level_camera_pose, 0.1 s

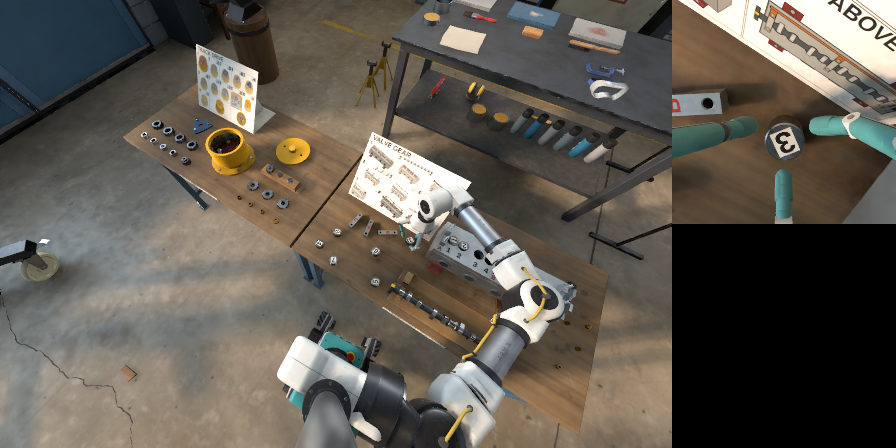R 309 978 411, 0 100 0, 84 0 -55, 49, tips 0 -32 200, 27 16 200, -27 15 200. Base. Camera 1012, 0 90 44, 100 0 0
R577745353500600500584500445049t500500500i500500500m500500500 B500500500

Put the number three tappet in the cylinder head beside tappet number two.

R577746353500600500584500445049
